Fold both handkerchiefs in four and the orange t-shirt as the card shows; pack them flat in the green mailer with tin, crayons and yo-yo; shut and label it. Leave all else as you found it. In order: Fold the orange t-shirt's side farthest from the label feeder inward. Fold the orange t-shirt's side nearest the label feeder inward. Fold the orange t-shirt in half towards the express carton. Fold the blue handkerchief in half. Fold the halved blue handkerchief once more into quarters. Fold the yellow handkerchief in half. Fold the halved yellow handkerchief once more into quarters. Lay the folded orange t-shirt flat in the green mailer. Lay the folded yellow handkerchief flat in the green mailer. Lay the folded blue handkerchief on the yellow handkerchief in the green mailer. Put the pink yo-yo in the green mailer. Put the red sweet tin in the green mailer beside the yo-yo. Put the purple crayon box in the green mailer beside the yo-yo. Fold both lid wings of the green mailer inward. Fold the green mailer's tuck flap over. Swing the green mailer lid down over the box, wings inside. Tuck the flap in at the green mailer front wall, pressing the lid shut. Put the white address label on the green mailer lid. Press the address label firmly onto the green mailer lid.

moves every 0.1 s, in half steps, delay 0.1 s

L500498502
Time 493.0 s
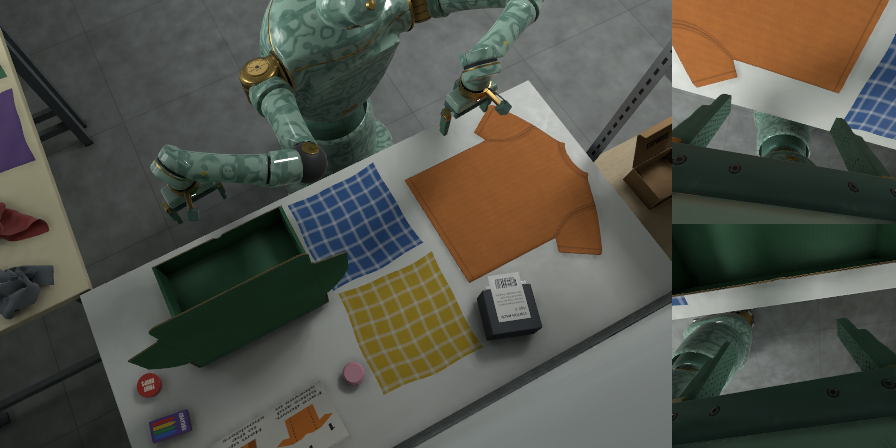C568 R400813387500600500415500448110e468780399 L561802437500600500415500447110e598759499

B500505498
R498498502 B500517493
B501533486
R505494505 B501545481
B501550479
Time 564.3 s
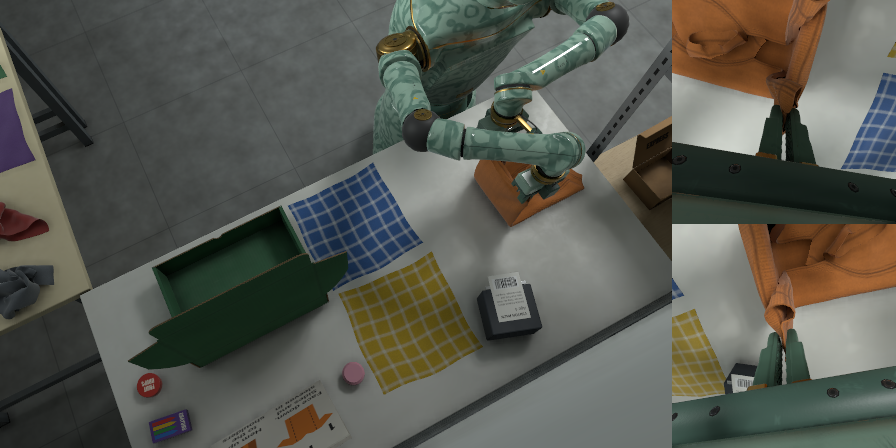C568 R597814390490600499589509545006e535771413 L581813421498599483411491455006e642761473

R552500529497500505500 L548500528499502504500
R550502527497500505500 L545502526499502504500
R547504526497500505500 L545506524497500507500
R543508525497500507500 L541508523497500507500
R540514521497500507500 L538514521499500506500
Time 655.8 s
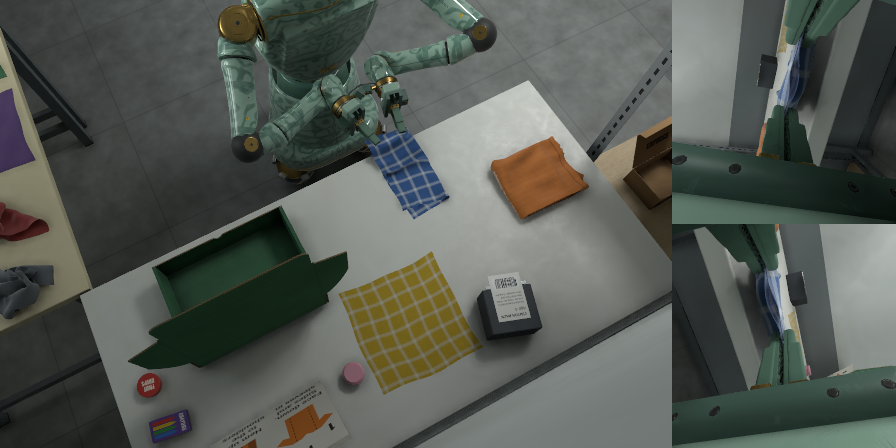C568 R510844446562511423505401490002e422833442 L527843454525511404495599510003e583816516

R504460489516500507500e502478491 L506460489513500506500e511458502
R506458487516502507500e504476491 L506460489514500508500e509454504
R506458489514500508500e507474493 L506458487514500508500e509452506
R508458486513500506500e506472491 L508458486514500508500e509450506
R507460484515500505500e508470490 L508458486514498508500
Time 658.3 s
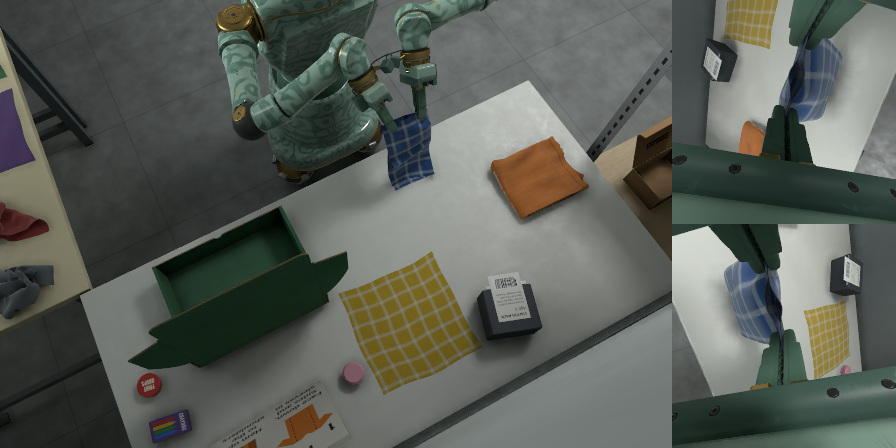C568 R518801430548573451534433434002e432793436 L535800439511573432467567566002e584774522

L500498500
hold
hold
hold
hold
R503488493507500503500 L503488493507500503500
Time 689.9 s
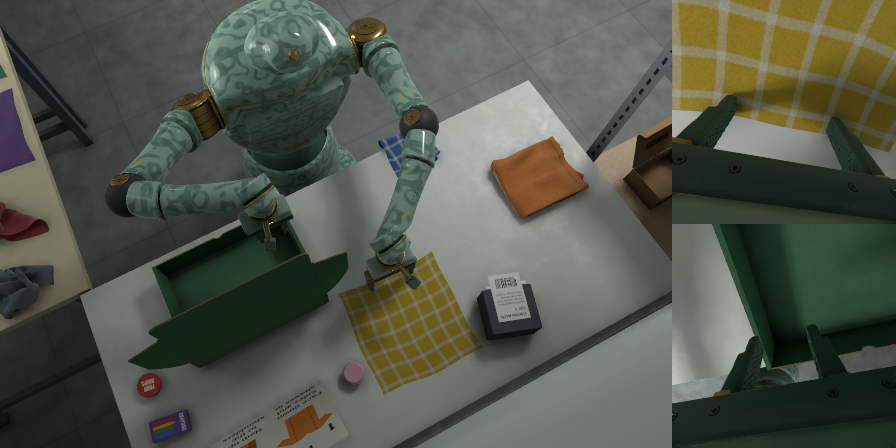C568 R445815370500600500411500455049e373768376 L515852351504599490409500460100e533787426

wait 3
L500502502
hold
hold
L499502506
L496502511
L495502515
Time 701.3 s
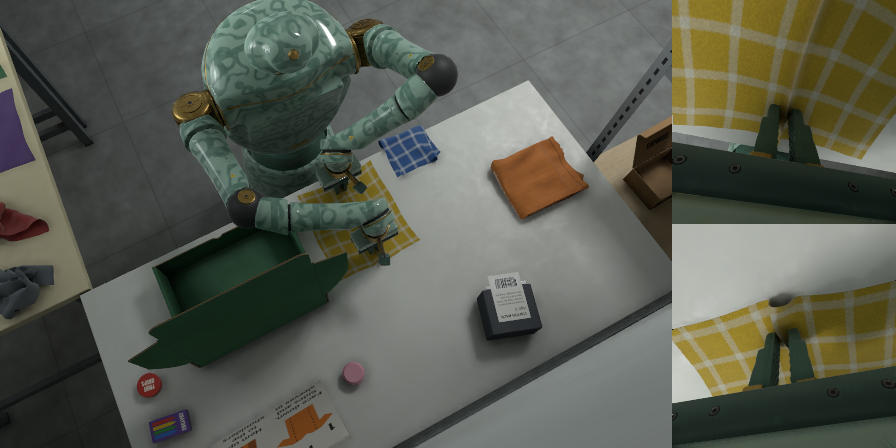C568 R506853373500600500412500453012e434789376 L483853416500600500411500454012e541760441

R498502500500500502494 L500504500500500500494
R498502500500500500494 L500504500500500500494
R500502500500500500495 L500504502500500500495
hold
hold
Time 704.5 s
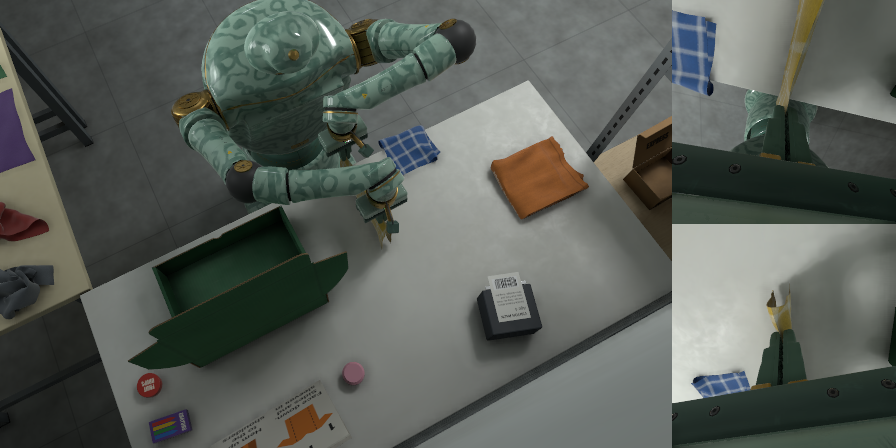C568 R511821382502600501412502453002e438771384 L488821425501600501412502453002e551751457

R528492529502500498500 L526492530e517498527
R530494529501500496500 L528494529502500498500
R532494533501500496500 L530496533504500497500
R533496535501500496500 L532496533e528512531
R535496534e531512523 L537496534501500496500e534522528
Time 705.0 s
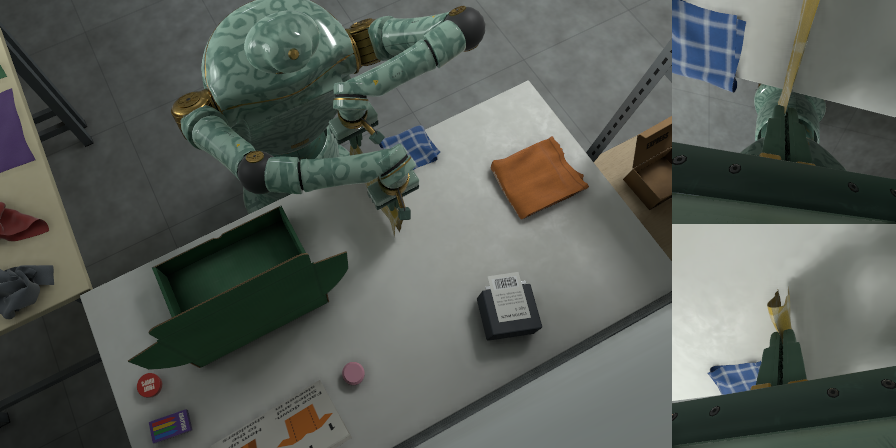C568 R518819390504600503412505453002e444770390 L496819433504600502412504453002e557751466

R534498532502500498500e535520522 L535498534
R522498522e521512516 L520500523502500498500
R506500509500500498500e507504503
R498498500 L498498500
hold
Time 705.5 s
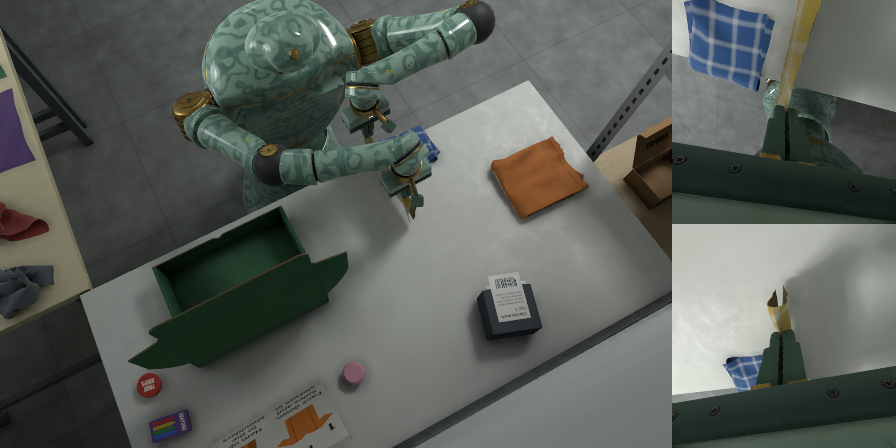C568 R525819396506600503412507453002e450773394 L503818439506600503412506453002e563755472

R500498500
hold
hold
hold
hold
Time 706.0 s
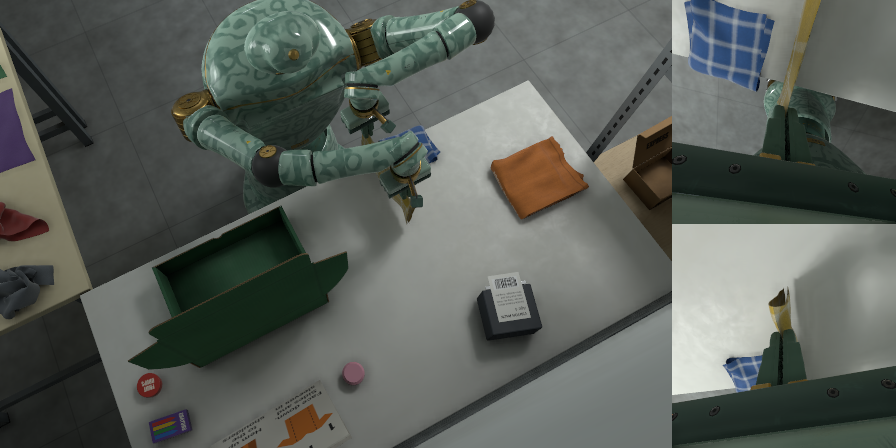C568 R525819396506600503412507453002e450773394 L503818439506600503412507453002e563754472

hold
hold
hold
hold
hold
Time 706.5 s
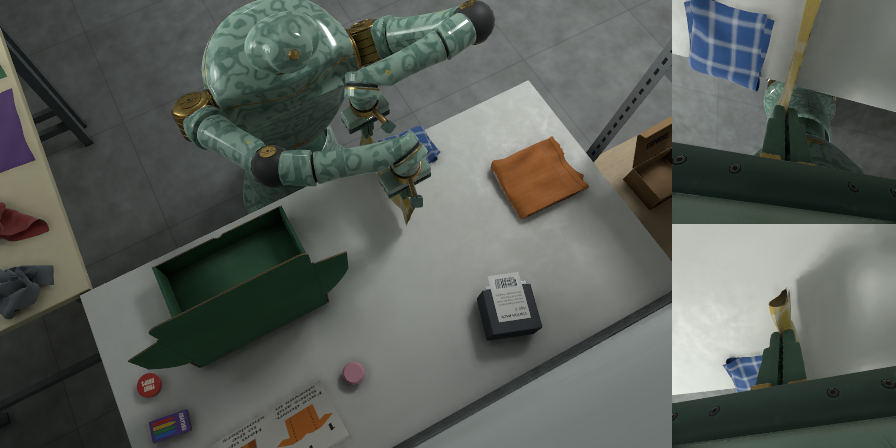C568 R525819396506600503412507453002e450773394 L503818439506600503412507453002e563754472

hold
hold
hold
hold
hold
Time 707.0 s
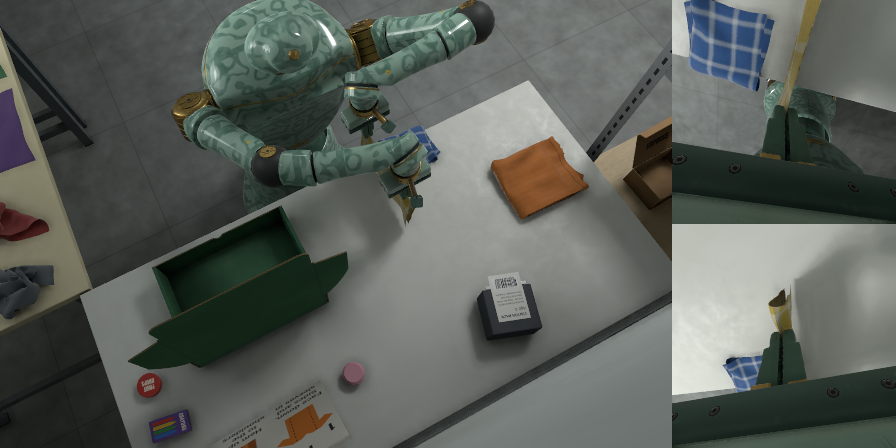C568 R525819396506600503412507453002e450773394 L503818439506600503412507453002e563754472

hold
hold
hold
hold
hold
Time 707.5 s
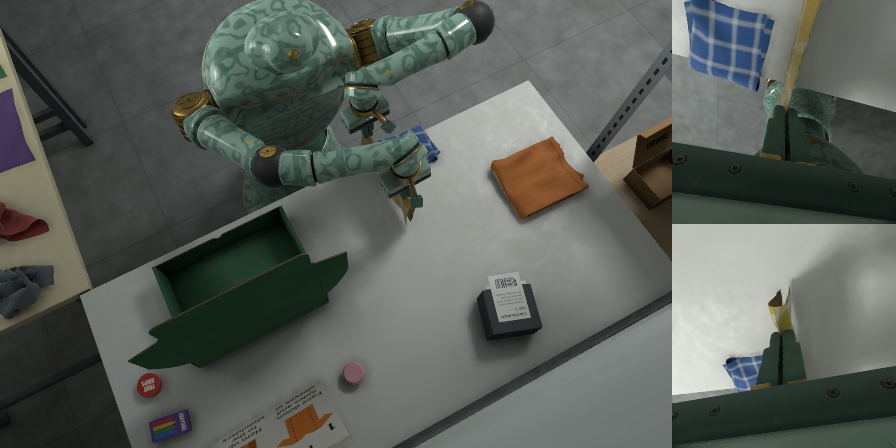C568 R525819396506600503412507453002e450773394 L503818439506600503412507453002e563754472

hold
hold
hold
hold
hold
R494506499500500498500 L496508499502500498500
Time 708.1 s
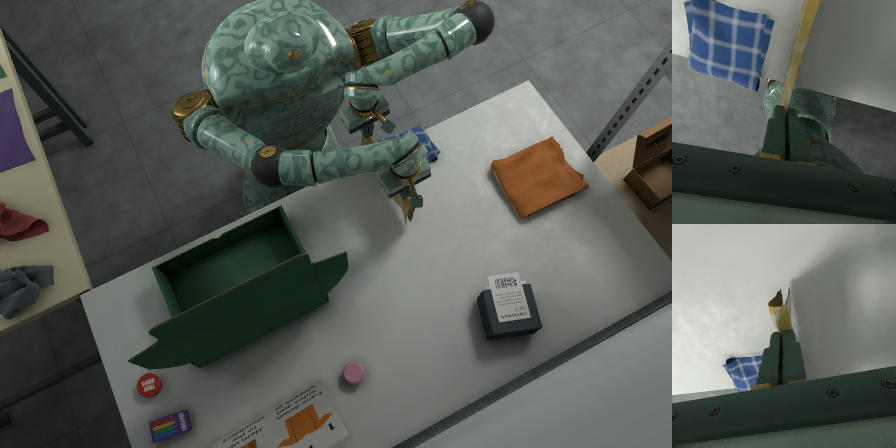C568 R525819396506600503412507453002e450773394 L503818439506600503412507453002e563754472

R489514496501500496500 L489516496503500495500
R486518492503500495500 L484516493
R484518493504500497500 L484516493501500496500
R485514495502500498500 L485516495501500496500
R482512493501500496500 L484514493
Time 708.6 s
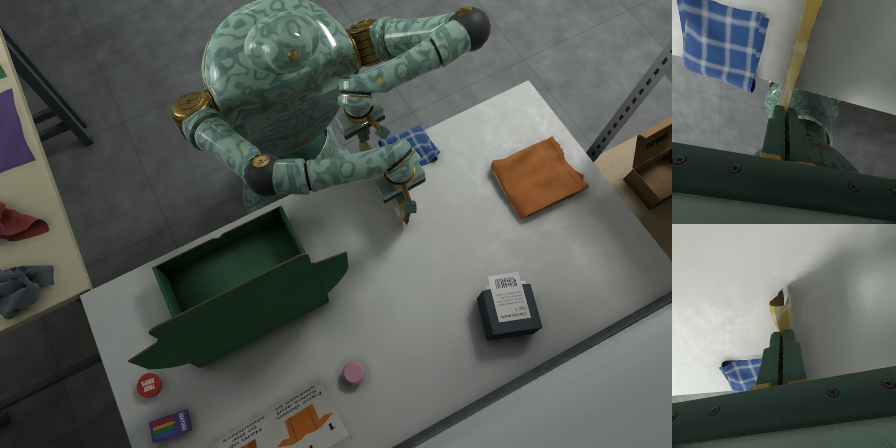C568 R522823394509599505412510454002e446775389 L500822438509599505412510454002e560754466

R482512493 L482512493502500498500
R482514493502500498500 L482512491
R480514491502500498500 L480512491500500498500
R480514489502500498500 L480514491501500496500
R477514488501500496500 L478516490501500496500
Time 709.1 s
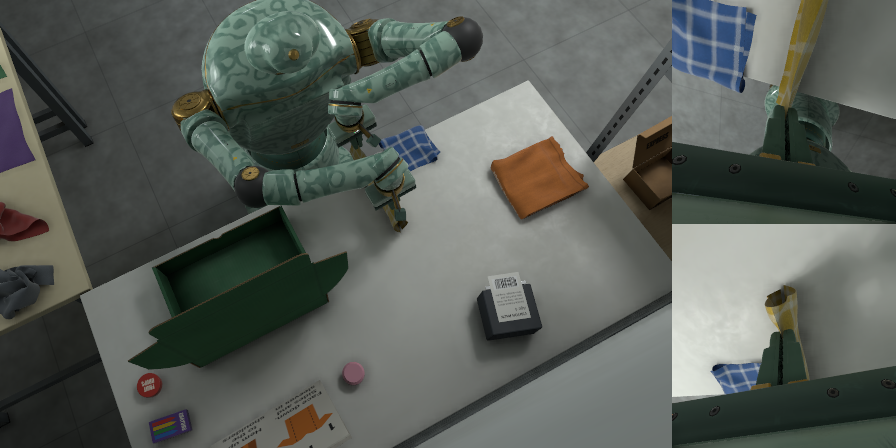C568 R518827392512599506412513454002e440777383 L495826435511599506412513454002e555753459

R474516489503500495500 L475516486501500496500
R472518489503500495500 L471518487503500495500
R471520487503500495500 L471520487503500493500
R471522487503500495500 L473520487501500494500
R473520487503500493500 L473520487501500496500
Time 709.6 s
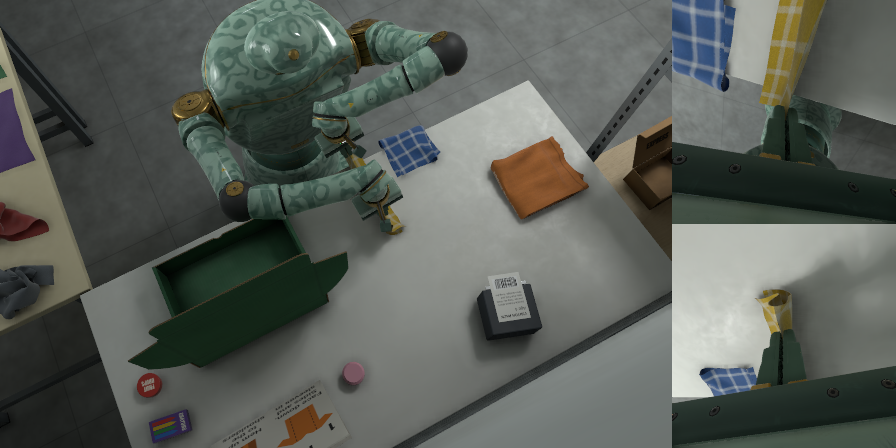C568 R511832389516598508413518454002e431781376 L488831432516598508413518454002e545753449

R475520488 L474520489503500495500
R478520490503500495500 L476520490
R478520490503500495500 L478520492501500496500
R478520490501500496500 L480520489501500496500e473516472
R478518490501500496500 L480520489501500496500
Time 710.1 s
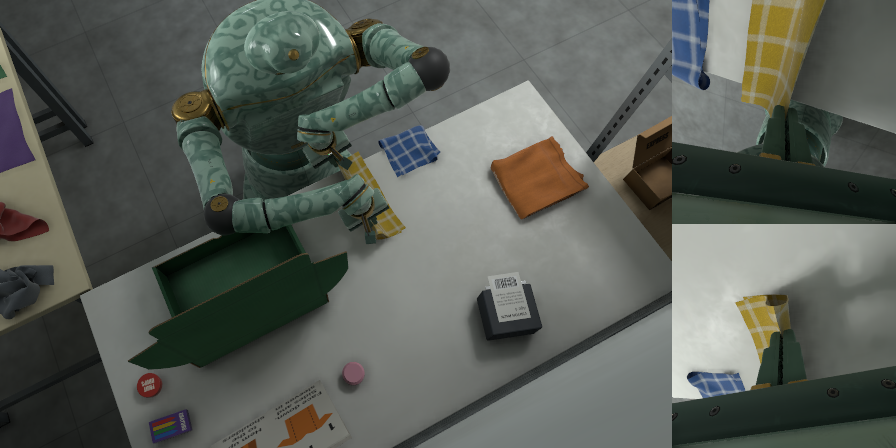C568 R504838385521597511414523455002e421787371 L482837429521597510414523454002e535755441

R480520491 L480520491501500496500
R482520491504500497500 L482518491501500496500
R482520491503500495500 L482518491502500498500
R482518491501500496500 L482520491502500498500
R482518493 L482520493501500496500
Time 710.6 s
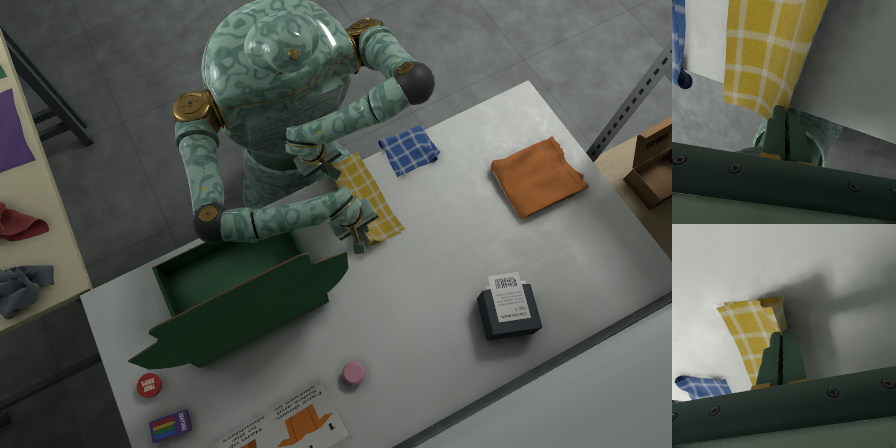C568 R499844382524596512415527456002e414792368 L476843426524596512415527455002e527759435

R482518493502500498500 L484518493
R485518495501498496500 L484518493500500498500
R485518495 L485518495502500498500
R487516494502500498500 L487516494502500498500
R491510496 L491510498
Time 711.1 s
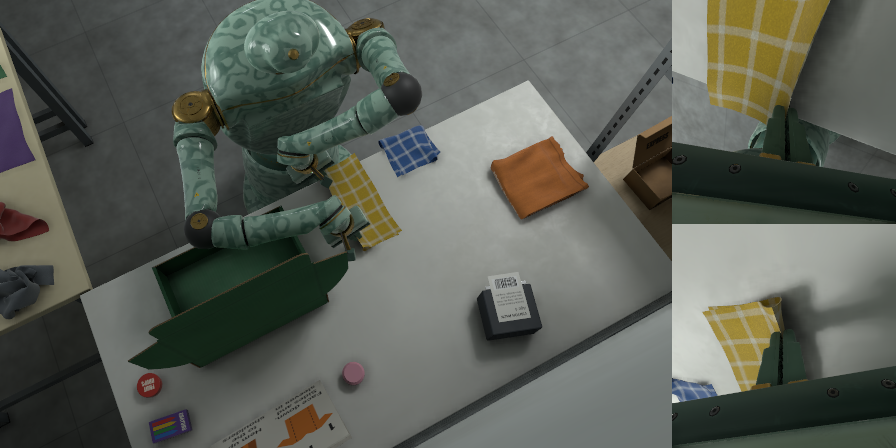C568 R494849380527595513416530455002e408796367 L472848423527595514416530455002e520762431

hold
R500498502
hold
hold
hold
R498498500500500500514 L498498500500500500514
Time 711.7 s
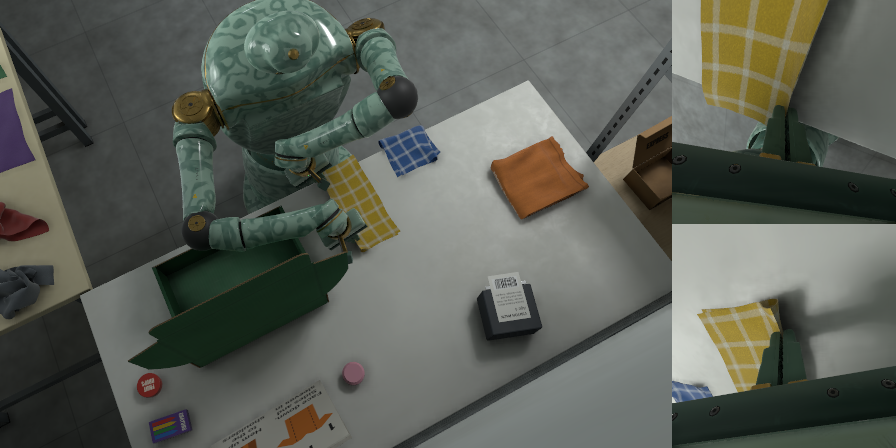C568 R493850380527595514416531456002e407798367 L471850423527595514416531455002e519763430

R498498500500500500518 L498498500500500500518
R496498499 L498498500
R496498499500500500504 L496498499500500500504
R496498499 L494498499
R493498497500500500504 L494500499500500500504
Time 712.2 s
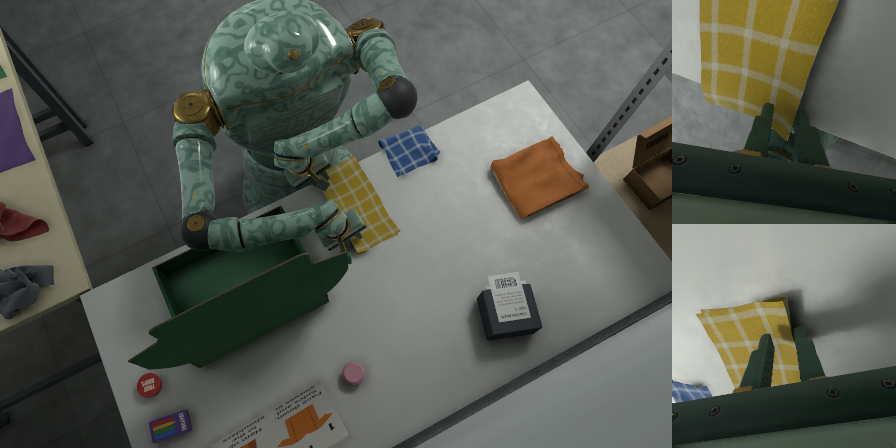C568 R493850379527595514416531456024e406798366 L470850423527595514416530455024e519763430

R491498498 L493498497
R491498498 L491498496
R491494498498500500500 L489494496
R489490496498500502500 L489490496498500502500
R489484496499500504500 L491484496497500505500
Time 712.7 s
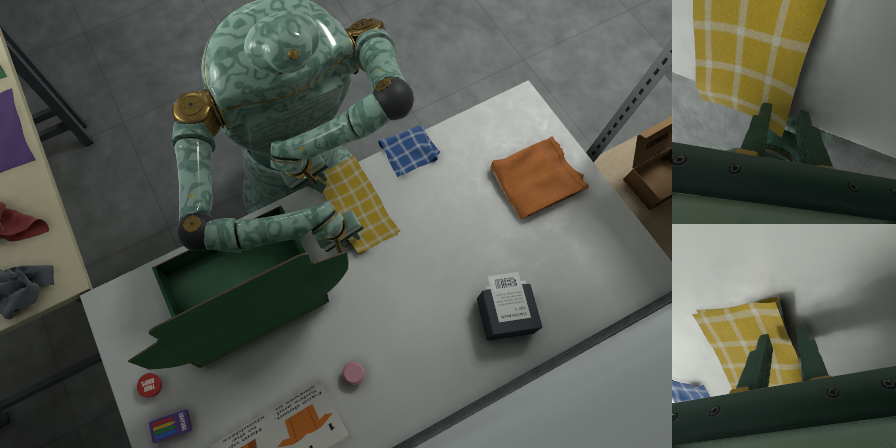C568 R491850378527595514416530455028e404797366 L468849422527595514416531455028e516763429

R491480498497500505500 L493480497497500505500
R496474499496500509500 L496474499495500507500
R498466500494500511500 L498466500494500511500
R503456504494502511500 L503456504494500513500
R503450504494498511500 L507452505494502511500e538484521
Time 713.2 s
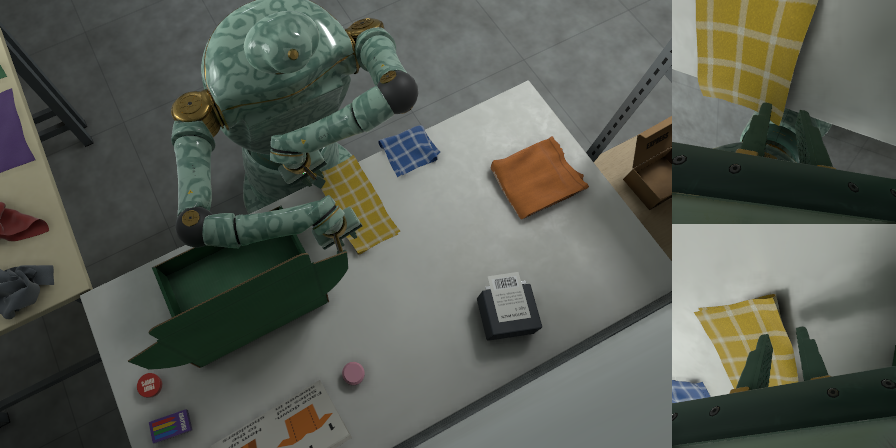C568 R489844377521597511414523455028e406791367 L466843421521597510414523454028e520760432

R497458496493486507500 L520464507496514511500
R494470487494474503500 L536482508498526511500
R491478483496468501500 L544490506498530509500
R489478486494466499497 L542490507498530509497
R486480488494466499500 L540490505498532509497
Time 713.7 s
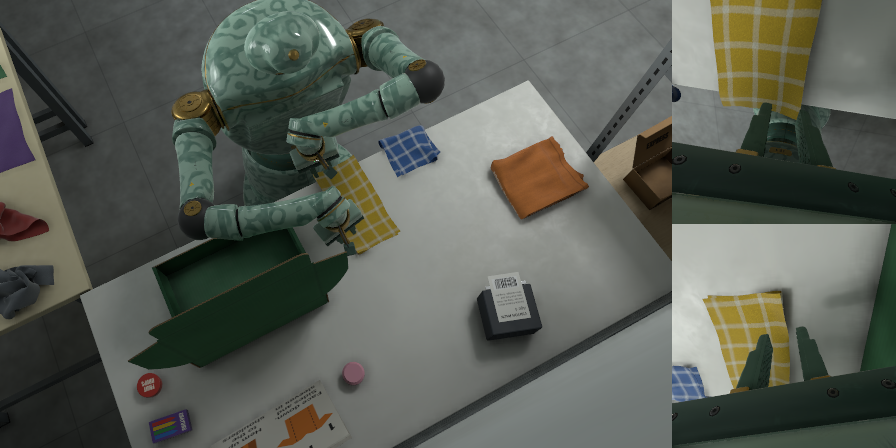C568 R488834375515599508422517440028e408784368 L474835422511599504406512468028e535760438

R488482490494468501500 L539490503498532509500
R490484492494468501500 L539492501498530509500
R491484494496468499500 L535492500498530509500
R491488494496468499500 L532494496498532509500
R491490496494468501500 L527494493498532509500
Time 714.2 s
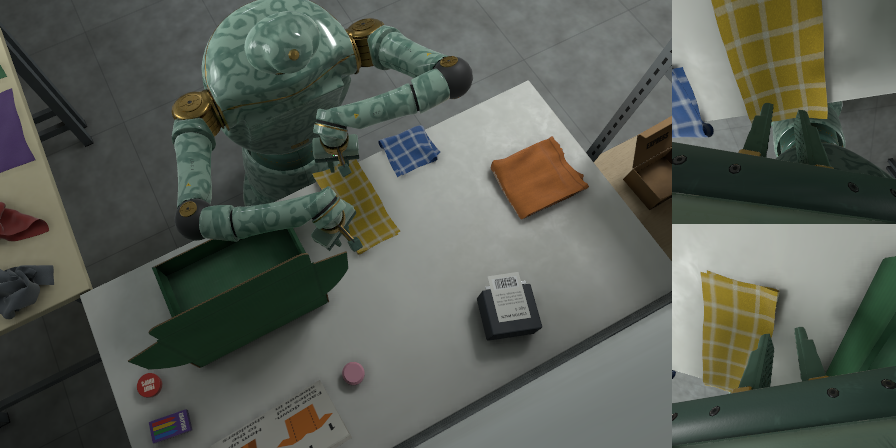C568 R485829372514599507445514418025e406784368 L484832422502600499400502497025e552767444

R496492499494468501500 L525496491498530509500
R496496501494468499500 L521498490498530509500e535544514
R496498503494468499500 L518498485495530505500
R497498505494470499500 L515500483494532501500
R496500509494472499500 L513500483493532497500
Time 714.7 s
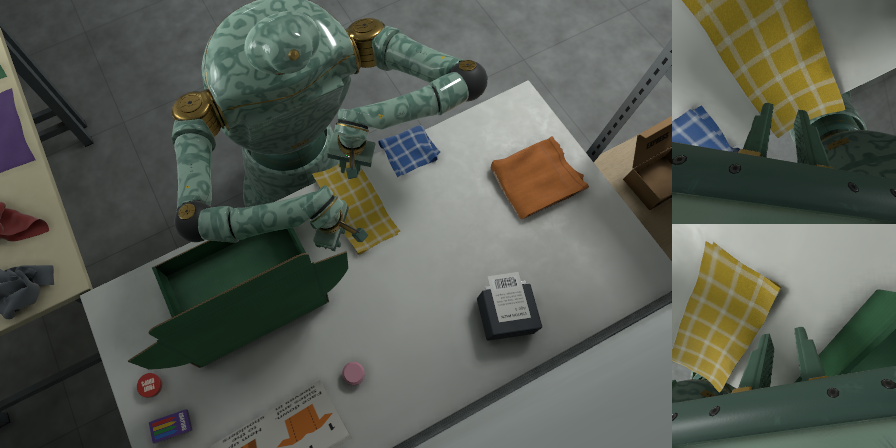C568 R484828371512599506473509404025e406786368 L491831419494600496404495527025e562777449

R494500511493472497500 L515500481493532497500
R494502513491472498500 L516498479493532497500
R493502516492472499500e493516497 L516500479493532497500
R489502520494472499500 L514500479493532497500
R488504523494470499500 L514500477495532497500
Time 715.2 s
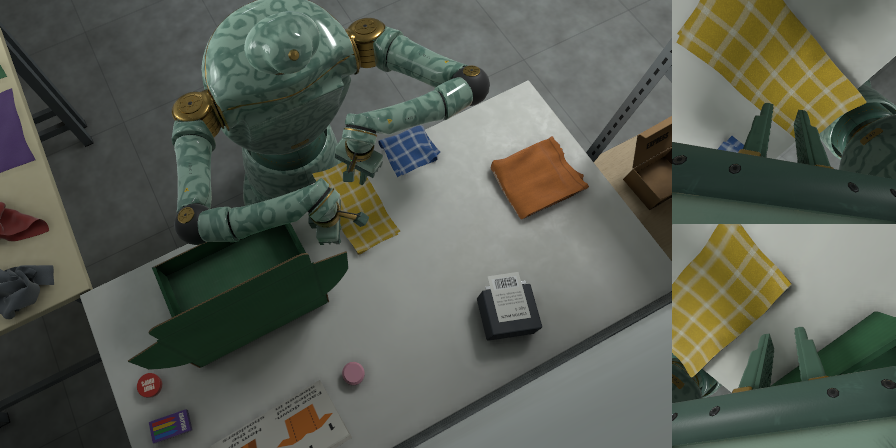C568 R482828374513599502500502400025e405789367 L495831413494599492417499556025e564783450

R488506525494470499500 L516500475493532497500
R487508527494472499500 L516502477494532499500
R485508529493472497500 L518502474494532499500
R485510531493472497500 L515502473493532497500
R486512533494472499500 L515502471493532497500
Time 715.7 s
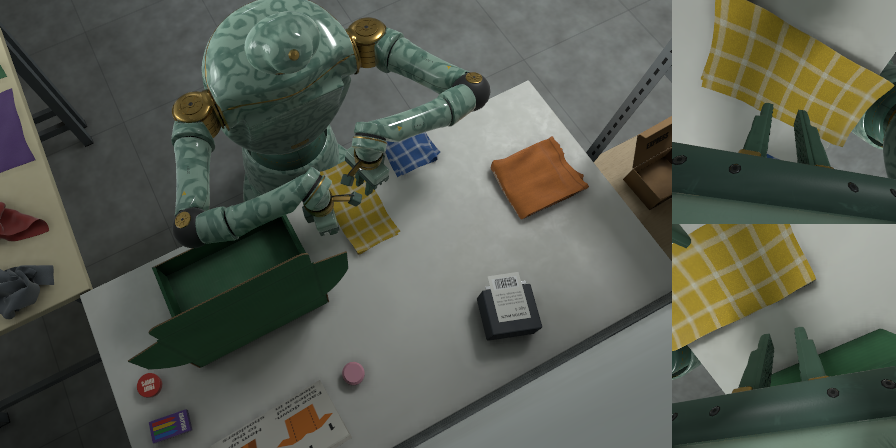C568 R479830381515599500528496404025e402793366 L500832406492599489438504578025e566790450

R485512531494472499500 L513504473493530497500
R489508520496482499500 L509502484496518499500
hold
hold
hold
